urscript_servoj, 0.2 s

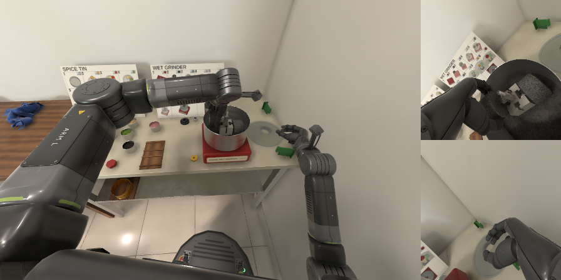R joints 10 15 1 117 8 -54 86, 555 -246 146, 72 58 -38, 62 -79 -4, 19, tips 15 30 124, 23 64 125, 6 64 125, -10 40 66, -21 39 59. L joints 94 15 -90 88 54 -95 78, 548 42 195, -3 17 -98, -98 -17 0, 61, tips 15 -10 125, 24 -86 125, 7 -86 125, -10 -43 56, -22 -42 51. Torso joints 309. Base. Head 7 47. Camera 86 9 578, 66 8 -75, 12 -99 0
servoj([0.1743, 0.2560, 0.0107, 2.0337, 0.1473, -0.9373, 1.4949]) # right
rq_move(203) # right
set_thumb([0.015, 0.030, 0.124]) # right
set_index([0.023, 0.064, 0.125]) # right
set_middle([0.006, 0.064, 0.125]) # right
set_ring([-0.010, 0.040, 0.066]) # right
set_little([-0.021, 0.039, 0.059]) # right
servoj([1.6435, 0.2644, -1.5628, 1.5390, 0.9475, -1.6511, 1.3563]) # left
rq_move(93) # left
set_thumb([0.015, -0.010, 0.125]) # left
set_index([0.024, -0.086, 0.125]) # left
set_middle([0.007, -0.086, 0.125]) # left
set_ring([-0.010, -0.043, 0.056]) # left
set_little([-0.022, -0.042, 0.051]) # left
set_torso([0.309])
set_base([0.000, 0.000, 0.0000])
set_head([0.1198, 0.8190])

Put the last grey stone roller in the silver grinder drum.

servoj([0.1736, 0.2568, 0.0112, 2.0339, 0.1483, -0.9364, 1.4949]) # right
rq_move(202) # right
set_thumb([0.015, 0.029, 0.124]) # right
set_index([0.023, 0.064, 0.124]) # right
servoj([1.6351, 0.2641, -1.5655, 1.5433, 0.9392, -1.6468, 1.3607]) # left
rq_move(132) # left
set_thumb([0.019, -0.052, 0.113]) # left
set_index([0.022, -0.063, 0.123]) # left
set_middle([0.006, -0.064, 0.120]) # left
set_base([0.000, 0.000, -0.0001])
